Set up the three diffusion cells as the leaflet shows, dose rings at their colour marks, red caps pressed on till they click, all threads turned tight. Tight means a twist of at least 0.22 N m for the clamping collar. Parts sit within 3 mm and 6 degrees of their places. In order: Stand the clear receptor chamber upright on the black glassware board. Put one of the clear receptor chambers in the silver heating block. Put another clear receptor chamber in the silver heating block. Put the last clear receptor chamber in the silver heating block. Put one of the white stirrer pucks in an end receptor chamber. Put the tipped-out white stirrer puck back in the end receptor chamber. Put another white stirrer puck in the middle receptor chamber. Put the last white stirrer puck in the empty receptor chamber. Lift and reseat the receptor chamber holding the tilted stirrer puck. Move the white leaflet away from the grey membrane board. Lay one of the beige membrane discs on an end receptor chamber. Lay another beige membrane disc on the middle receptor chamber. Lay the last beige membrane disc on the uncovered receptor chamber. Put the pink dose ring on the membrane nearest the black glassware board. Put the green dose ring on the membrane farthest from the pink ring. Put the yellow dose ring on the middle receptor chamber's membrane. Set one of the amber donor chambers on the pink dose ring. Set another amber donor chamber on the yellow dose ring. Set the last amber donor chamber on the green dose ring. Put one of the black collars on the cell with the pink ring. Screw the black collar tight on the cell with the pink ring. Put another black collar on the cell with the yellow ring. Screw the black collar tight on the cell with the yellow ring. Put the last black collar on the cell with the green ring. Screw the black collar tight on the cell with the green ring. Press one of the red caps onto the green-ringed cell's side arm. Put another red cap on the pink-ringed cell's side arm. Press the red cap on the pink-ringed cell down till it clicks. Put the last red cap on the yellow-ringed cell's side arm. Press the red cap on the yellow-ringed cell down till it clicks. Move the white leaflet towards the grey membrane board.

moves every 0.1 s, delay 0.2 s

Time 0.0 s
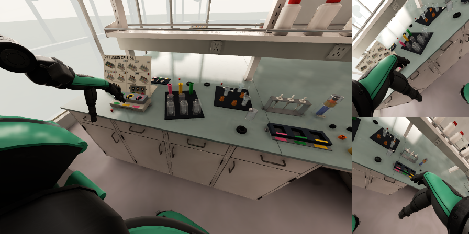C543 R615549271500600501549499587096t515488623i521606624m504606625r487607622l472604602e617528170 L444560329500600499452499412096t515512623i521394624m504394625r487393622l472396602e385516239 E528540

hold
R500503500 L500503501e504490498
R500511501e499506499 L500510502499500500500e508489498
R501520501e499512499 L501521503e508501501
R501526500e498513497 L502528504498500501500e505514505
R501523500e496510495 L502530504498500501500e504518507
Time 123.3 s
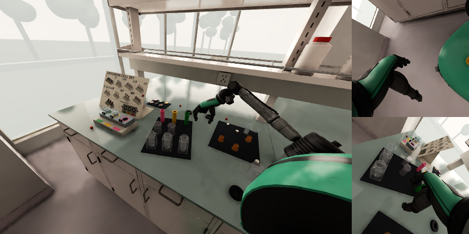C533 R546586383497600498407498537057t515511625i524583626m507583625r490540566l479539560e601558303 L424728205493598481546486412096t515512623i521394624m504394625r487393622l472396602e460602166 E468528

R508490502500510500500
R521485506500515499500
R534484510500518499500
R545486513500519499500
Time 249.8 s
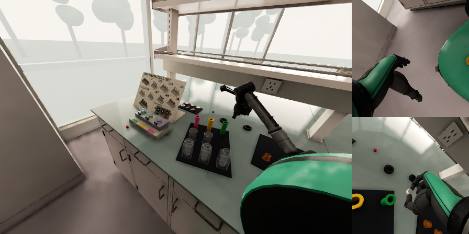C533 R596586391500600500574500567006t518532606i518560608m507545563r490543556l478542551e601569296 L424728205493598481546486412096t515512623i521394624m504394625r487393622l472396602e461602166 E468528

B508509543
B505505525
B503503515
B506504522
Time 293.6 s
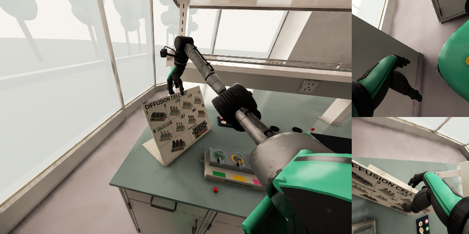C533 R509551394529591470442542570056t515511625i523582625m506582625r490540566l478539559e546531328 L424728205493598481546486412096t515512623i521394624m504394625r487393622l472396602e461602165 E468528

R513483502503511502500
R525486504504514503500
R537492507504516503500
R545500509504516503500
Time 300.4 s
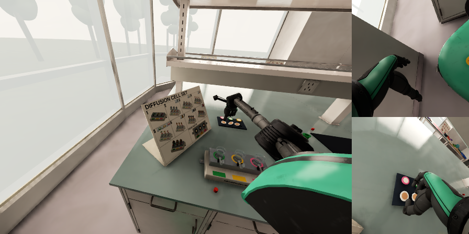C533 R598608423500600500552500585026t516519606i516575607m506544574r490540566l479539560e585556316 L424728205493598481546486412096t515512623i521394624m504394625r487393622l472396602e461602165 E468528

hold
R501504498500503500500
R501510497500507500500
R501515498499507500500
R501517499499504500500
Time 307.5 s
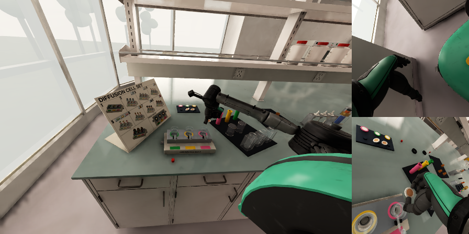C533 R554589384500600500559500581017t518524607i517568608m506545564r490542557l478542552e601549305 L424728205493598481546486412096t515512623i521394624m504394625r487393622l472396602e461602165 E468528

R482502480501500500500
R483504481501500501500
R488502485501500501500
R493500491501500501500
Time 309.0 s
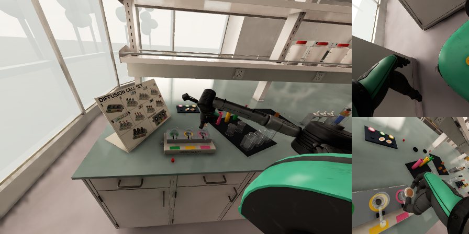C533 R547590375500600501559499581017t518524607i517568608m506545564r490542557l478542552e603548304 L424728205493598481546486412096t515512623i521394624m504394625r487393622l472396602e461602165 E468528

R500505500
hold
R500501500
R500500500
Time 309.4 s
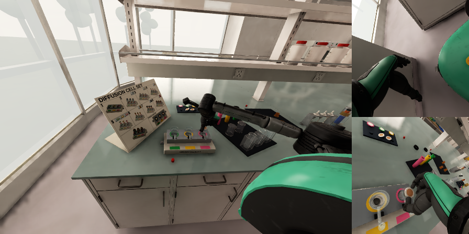C533 R548595375500600501559499581017t518524607i517568608m506545564r490542557l478542552e603549304 L424728205493598481546486412096t515512623i521394624m504394625r487393622l472396602e461602165 E468528

hold
Rt500502499i501496498
Rt500501500i500499500
Rt500499500i500501500
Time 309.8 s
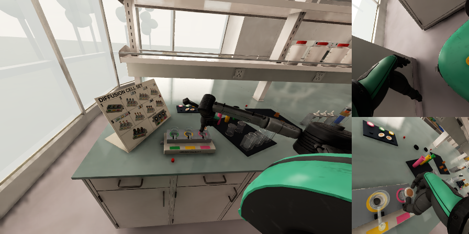C533 R548595375500600501559499581017t518524607i517568608m506545564r490542557l478542552e603549304 L424728205493598481546486412096t515512623i521394624m504394625r487393622l472396602e461602165 E468528

Rt500498500i500502500
Rt500497500i500503500
Rt499495500i499506500m500499504r500499504l500499502
Rm500500506l501497503
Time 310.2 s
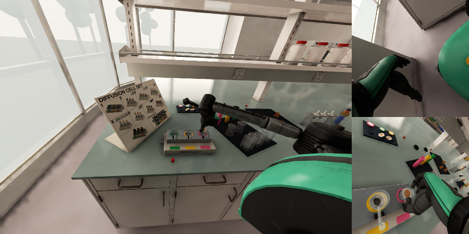C533 R548595375500600501559499581020t518522607i517570608m506545564r490542557l478542552e603549304 L424728205493598481546486412096t515512623i521394624m504394625r487393622l472396602e461602165 E468528

Rm500500506l501498504
R500499500m500499505r500500502l501498503
R500493500m500499504r500500502l500500502
R500486500t500501499i500500499r500500502l500500502
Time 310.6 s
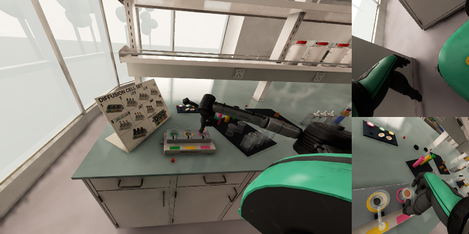C533 R548595375500600501559499581026t517519607i517575608m506544572r490541561l479539556e603549304 L424728205493598481546486412096t515512623i521394624m504394625r487393622l472396602e461602165 E468528

R500482500r500500502
R500482500r500500502l500500502
R500487500r500500502
R500494500
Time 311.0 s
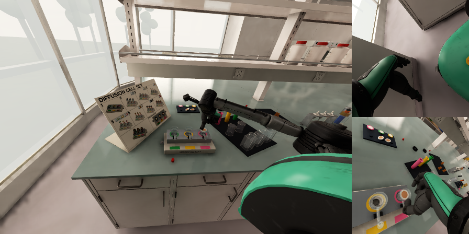C533 R548588375500600501559499581025t517519606i517575607m506543574r490541564l479539558e603548304 L424728205493598481546486412096t515512623i521394624m504394625r487393622l472396602e461602165 E468528

Rr500499501
R500499500
hold
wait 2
R506491501499499499500t500499500
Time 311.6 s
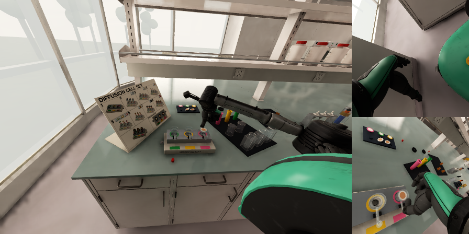C533 R548587375500600501559499581024t517520606i517575607m506543574r490540566l478539559e603548304 L424728205493598481546486412096t515512623i521394624m504394625r487393622l472396602e461602165 E468528

R515483504499498498500
R530486509499497498500
R542496513498496498500
R548503517498497499500
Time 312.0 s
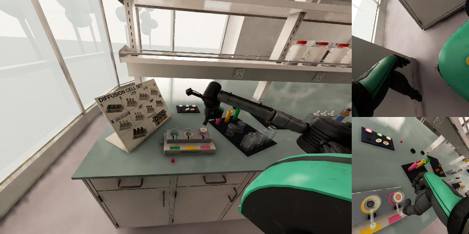C533 R552582376502600500558499582025t517519606i517575607m506543574r490540566l478539559e604545304 L424728205493598481546486412096t515512623i521394624m504394625r487393622l472396602e461602165 E468528

R547506519498497499500
R546508521499497499500
R545508523499497498500
R544507525
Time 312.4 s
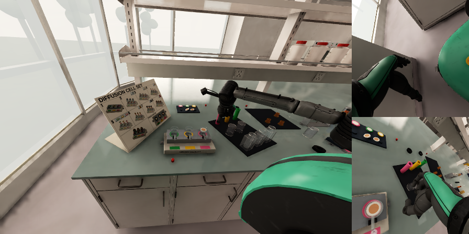C533 R571584383504600497554500584025t517519606i517575607m506543574r490540566l479539559e610531297 L424728205493598481546486412096t515512623i521394624m504394625r487393622l472396602e461602165 E468528

R543505527500498499500
R542504529499497499500
R542502531499497498500
R540499533500497498500
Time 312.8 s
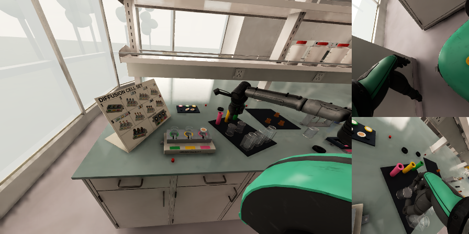C533 R590586393506600496551501586025t517519606i517575607m506543574r490540566l479539559e611529296 L424728205493598481546486412096t515512623i521394624m504394625r487393622l472396602e461602165 E468528

R538497533500497497500
R531498526499497497500
R522499519
R512499510500499498500
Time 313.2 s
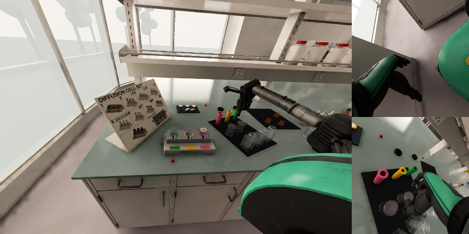C533 R608586407508599493546502589025t517519606i517575607m506543574r490540566l479539559e604544303 L424728205493598481546486412096t515512623i521394624m504394625r487393622l472396602e461602165 E468528

hold
hold
hold
hold
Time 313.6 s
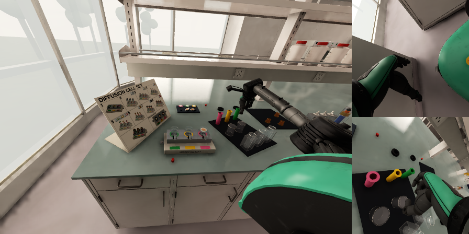C533 R612586409510599493545502589025t517519606i517575607m506543574r490540566l479539559e602546306 L424728205493598481546486412096t515512623i521394624m504394625r487393622l472396602e461602165 E468528

hold
R499500500
hold
R499500500
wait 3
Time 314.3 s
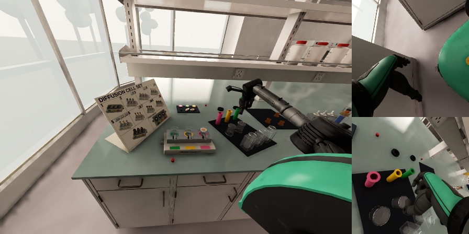C533 R611586409510599493545501589025t517519606i517575607m506543574r490540566l479539559e602546306 L424728205493598481546486412096t515512623i521394624m504394625r487393622l472396602e461602165 E468528

B501496505
B504485517
B507474531
B509470535
B507477527
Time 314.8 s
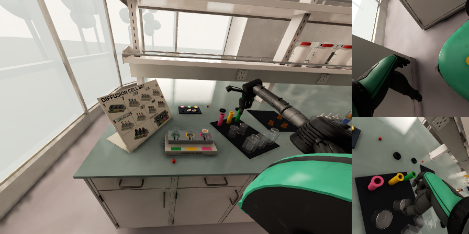C532 R611585410510599494545500589025t517519606i517575607m506543574r490540566l479539559e603546305 L425729206493598481546486412096t515512623i521394624m504394625r487393622l472396602e461602166 E468528

B504487515
B502490519
B503484533
B504477547
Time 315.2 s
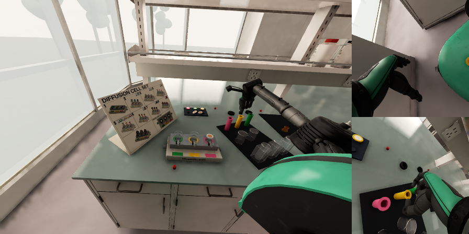C533 R611587409510599493546502589025t517519606i517575607m506543574r490540566l479539559e601546304 L423728204492598480546486412096t515512623i521394624m504394625r487393622l472396602e460602164 E468528

B505475549
B504479541
B503488524
B501494515
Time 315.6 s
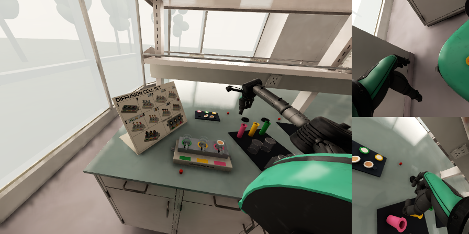C533 R611587409510599493545502589025t517519606i517575607m506543574r490540566l479539559e601546303 L423728204492598480546486412096t515512623i521394624m504394625r487393622l472396602e458602164 E468528

B500492523
B500486541
B501480554
B501478559
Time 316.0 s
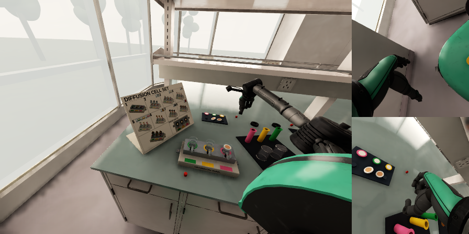C533 R611585410510599494545501589025t517519606i517575607m506543574r490540566l479539559e603546307 L425729206493598481546486412096t515512623i521394624m504394625r487393622l472396602e462602167 E468528

B501480555
B500485544
B500492525
hold
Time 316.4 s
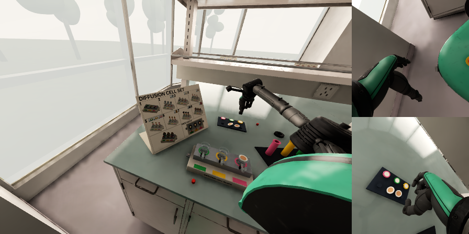C533 R611587409510599493546502589025t517519606i517575607m506543574r490540566l479539559e601546305 L424728204493598480546486412096t515512623i521394624m504394625r487393622l472396602e461602165 E468528

hold
hold
hold
R501501500
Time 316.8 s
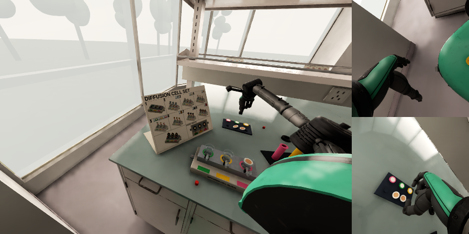C533 R611586409510599493545501589025t517519606i517575607m506543574r490540566l479539559e602546306 L424728205493598481546486412096t515512623i521394624m504394625r487393622l472396602e461602165 E468528

R506505500499499499500
R512511500498499498500
R518522500498499498500
R522532499498498497500
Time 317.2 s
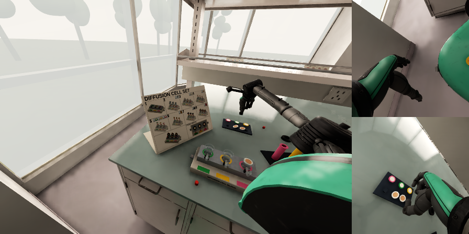C533 R613587409511599492545502589025t517519606i517575607m506543574r490540566l479539559e602546306 L424728205493598481546486412096t515512623i521394624m504394625r487393622l472396602e461602165 E468528

R526536498497498496500
R525533497496498496500
R517528497497498496500
R508522498498498497500
